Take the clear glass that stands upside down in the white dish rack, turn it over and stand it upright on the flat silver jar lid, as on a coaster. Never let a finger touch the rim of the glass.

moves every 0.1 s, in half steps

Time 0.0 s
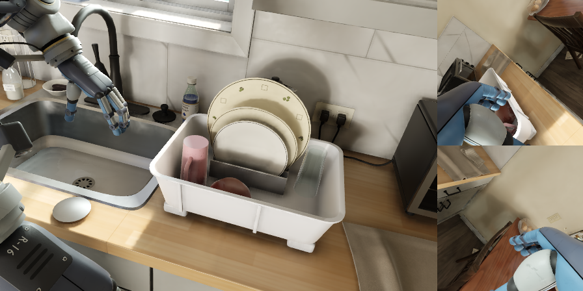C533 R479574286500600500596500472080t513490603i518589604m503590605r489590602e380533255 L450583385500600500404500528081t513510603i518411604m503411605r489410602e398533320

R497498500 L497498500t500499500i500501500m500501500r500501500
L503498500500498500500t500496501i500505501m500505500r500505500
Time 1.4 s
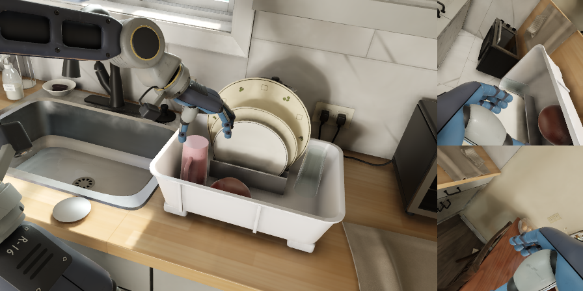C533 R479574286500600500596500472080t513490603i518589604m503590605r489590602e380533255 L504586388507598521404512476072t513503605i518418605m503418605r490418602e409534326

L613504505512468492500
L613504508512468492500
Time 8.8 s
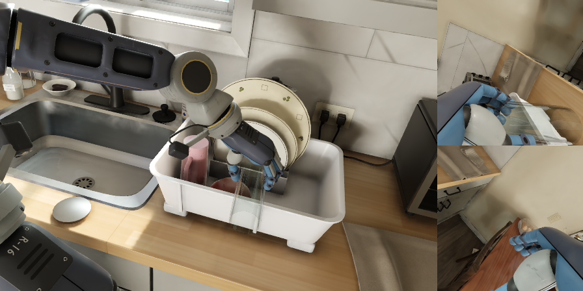C533 R479574286500600500596500472080t513490603i518589604m503590605r489590602e380533255 L523597367514596523404507529042t513488604i517433605m503434605r490441602e419537336

L496596498
L497588500
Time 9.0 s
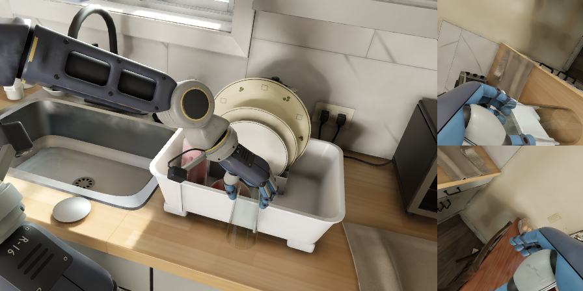C533 R479574286500600500596500472080t513490603i518589604m503590605r489590602e380533255 L523608367514596523404507529042t513488604i517433605m503434605r490441602e420538338

L497574500
L497552500
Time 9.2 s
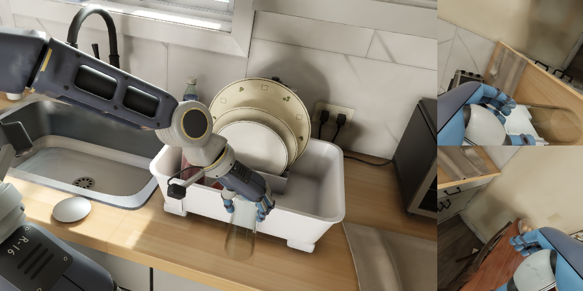C533 R479574286500600500596500472080t513490603i518589604m503590605r489590602e380533255 L523616367514596523404507529042t513488604i517433605m503434605r490441602e422539341

L496532498
L497512500
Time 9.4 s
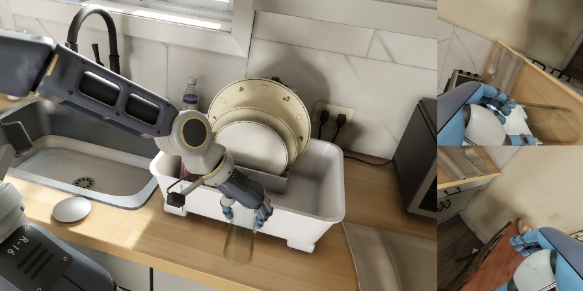C533 R479574286500600500596500472080t513490603i518589604m503590605r489590602e380533255 L523619367514596523404507529042t513488604i517433605m503434605r490441602e423539343

L497502500
hold
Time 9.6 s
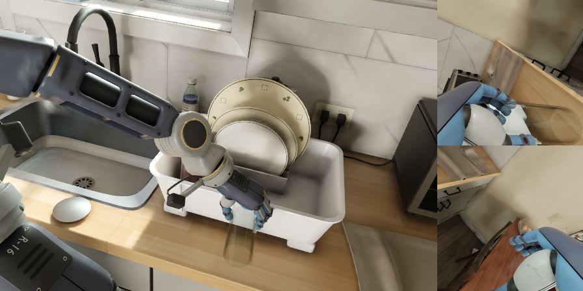C533 R479574286500600500596500472080t513490603i518589604m503590605r489590602e380533255 L523619367514596523404507529042t513488604i517433605m503434605r490441602e423540343

hold
L497502500
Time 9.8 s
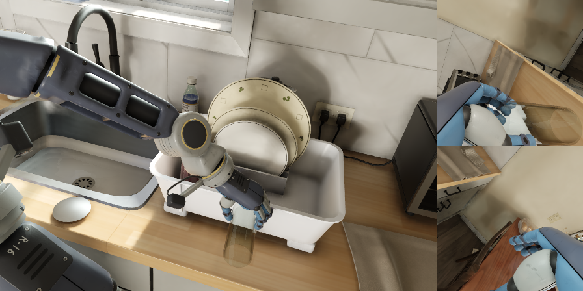C533 R479574286500600500596500472080t513490603i518589604m503590605r489590602e380533255 L523619367514596523404507529042t513488604i517433605m503434605r490441602e423540343

L497510500
L499520501
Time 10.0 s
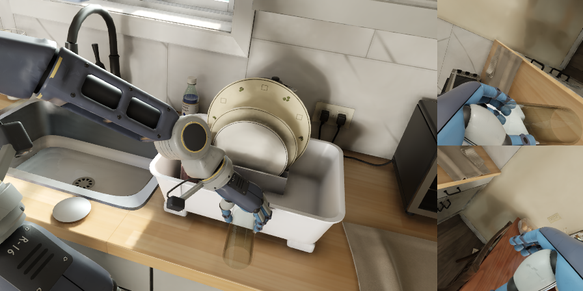C533 R479574286500600500596500472080t513490603i518589604m503590605r489590602e380533255 L523621367514596523404507529042t513488604i517433605m503434605r490441602e423540344

L499524501
L497522500
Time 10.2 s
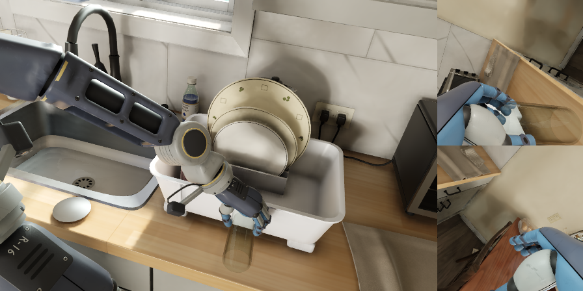C533 R479574286500600500596500472080t513490603i518589604m503590605r489590602e380533255 L523624368514596523404507529042t513488604i517433605m503434605r490441602e424541345

L497514500
L499506499
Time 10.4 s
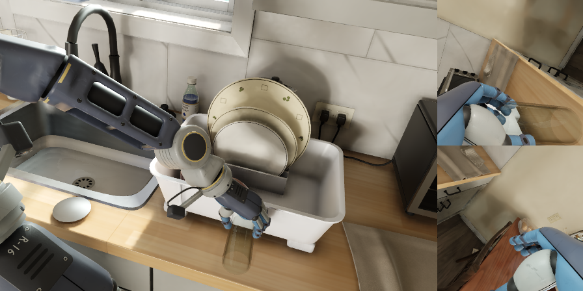C533 R479574286500600500596500472080t513490603i518589604m503590605r489590602e380533255 L523625368514596523404507529042t512488604i517433605m503433605r490440602e425541346

Lt502461486m501516496r500506498
hold
